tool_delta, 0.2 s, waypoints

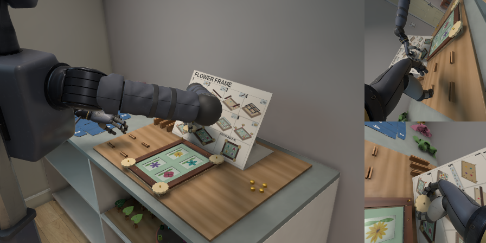R -1 650 1266, 0 100 0, -15 0 99, 51, tips 15 12 124, 24 77 125, 6 80 125, -11 42 56, -22 42 51. L -309 672 1285, 50 82 28, -84 38 39, 48, tips 15 -15 124, 23 -78 125, 6 -79 125, -10 -40 66, -21 -39 60. Base. Camera 748, -2 44 90, 100 5 0

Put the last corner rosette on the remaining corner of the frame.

R509501508500500501485t501512499i499493499m500495499r500500500l501499500 L500500500500500500501t501501500i500499500m500500500r500500500l500500500 B500500500
